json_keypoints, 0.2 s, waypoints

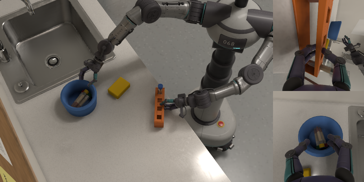R 406 -558 128, 66 -38 -65, -50 -86 -1, 35, tips 0 -23 96, 8 23 97, -8 23 97. L 395 -227 45, 16 -90 -40, 7 -40 91, 5, tips 0 10 95, 8 -6 96, -8 -6 96. Camera 1126 -137 1387, -49 -14 -86, -25 97 -1
{"right": {"points": [326.5, -512.6, 205.4, 419.9, -534.3, 128.1, 392.1, -582.1, 127.7], "thumb": [0.0, -23.3, 95.5], "index": [7.6, 23.3, 96.6], "middle": [-7.6, 23.2, 96.9]}, "left": {"points": [375.2, -118.9, 93.9, 395.8, -231.8, 56.7, 393.9, -221.9, 34.1], "thumb": [0.0, 10.3, 95.2], "index": [7.6, -5.7, 96.3], "middle": [-7.6, -5.7, 96.3]}}

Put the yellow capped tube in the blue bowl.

{"right": {"points": [315.7, -496.7, 234.1, 407.8, -494.5, 152.2, 384.2, -544.5, 143.5], "thumb": [0.0, -23.4, 95.5], "index": [7.6, 24.0, 96.6], "middle": [-7.6, 23.3, 96.9]}, "left": {"points": [375.7, -118.9, 94.0, 396.1, -230.7, 54.3, 394.6, -222.7, 36.0], "thumb": [0.0, -14.1, 79.6], "index": [7.6, 15.2, 82.4], "middle": [-7.6, 15.2, 82.4]}}
